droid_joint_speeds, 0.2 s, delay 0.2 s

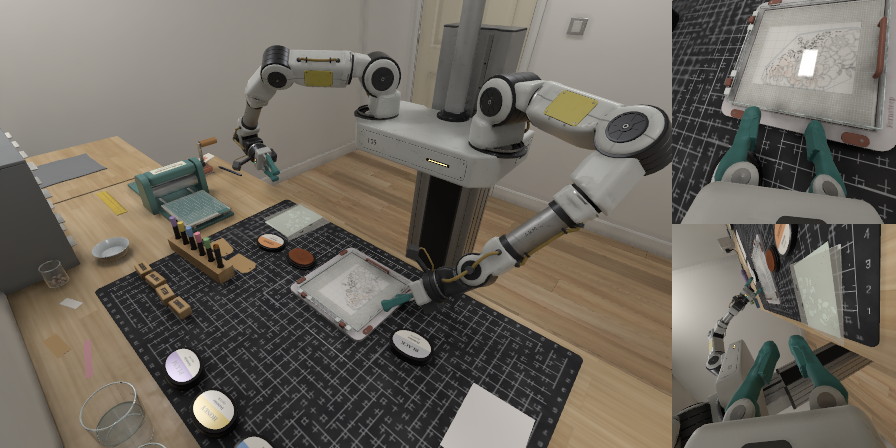R joints 41 80 -30 79 -123 -104 -89, 285 -396 114, 13 92 -38, -5 -37 -93, 12. L joints 67 83 38 112 -159 -12 -172, 401 164 39, 34 -66 -67, -90 -3 -43, 50. Torso joints 743. Camera 887 446 618, -60 -57 -56, -69 72 0

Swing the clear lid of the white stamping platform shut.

[0.00, 0.00, 0.00, 0.00, 0.00, 0.00, 0.00, 0.83, 0.10, -0.37, 0.05, 0.20, 0.06, -0.15, 0.09, 0.31, 0.000]
